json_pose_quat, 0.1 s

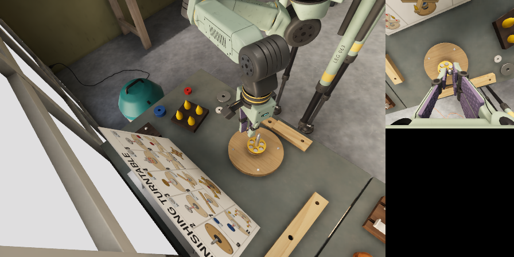R 636 125 148, 1 -1 -100, -34 -94 1, 12. Base. Camera 914 292 661, -27 -47 -84, -73 67 -14
{"arm": {"position": [0.636, 0.125, 0.148], "rotation": [0.004, 0.985, -0.172, 0.004], "gripper": 0.012}, "base": [0.000, 0.000, 0.000]}

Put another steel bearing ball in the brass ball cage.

{"arm": {"position": [0.631, 0.139, 0.141], "rotation": [0.001, 0.985, -0.172, 0.003], "gripper": 0.008}}
